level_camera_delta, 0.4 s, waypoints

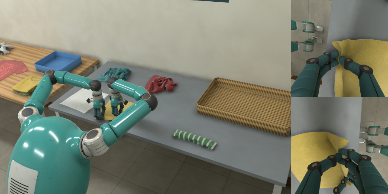R -271 1097 1437, -1 100 1, -50 0 -86, 0, tips 0 -3 142, 12 8 146, -12 0 143. L -394 1137 1478, -2 100 -4, 37 4 93, 0, tips 0 7 142, 12 -10 145, -12 -9 145. Base. Camera 1153, -5 56 82, 100 10 0

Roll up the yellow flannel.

R501500501496495502500t500517490i500483492m500492495 L501487502500500500500t500482490i500515493m500515493 B500500500
